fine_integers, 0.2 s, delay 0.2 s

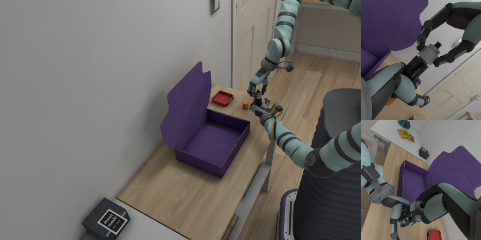R 403 -125 963, -7 -1 -100, 78 62 -6, 22, tips 13 22 104, 18 56 105, 3 56 105. L 397 -180 900, -8 -100 4, -99 9 6, 1, tips 5 -16 104, 16 -30 61, 5 -29 60. Base. Camera 345 846 1723, 30 -67 -67, -95 -30 -12
40304,-12548,96337,-13464,-27714,550,2203,1290,2165,10418,1790,5632,10489,322,5625,10487,39701,-18020,89978,11495,-11760,11178,105,498,-1601,10404,1633,-3017,6138,473,-2916,6045,0,0,0

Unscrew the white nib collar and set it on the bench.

40417,-12333,96572,-927,-30754,-128,682,1307,3756,9919,1739,4780,10287,419,5027,10292,39762,-17886,89978,11494,-11764,11170,321,500,-1651,10405,1653,-3229,5595,481,-3213,5309,-11,12,-1
